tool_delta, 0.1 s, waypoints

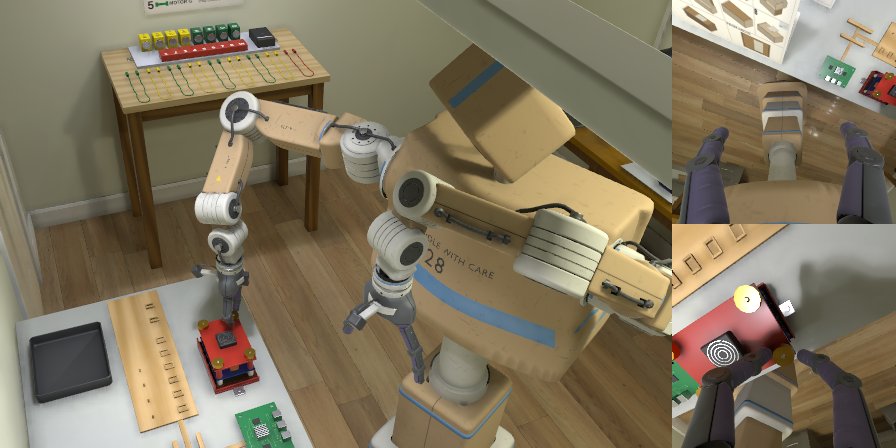R -179 1181 1128, 0 100 0, 14 0 99, 29, tips 0 -22 146, 0 23 147. L 120 862 752, 0 100 0, -75 0 67, 126, tips 0 75 146, 0 -74 147. Base. Camera 2095, 3 62 78, 100 -5 0

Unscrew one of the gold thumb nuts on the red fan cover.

R500500499500500554502t500498500i500501500 L499501500500500500500
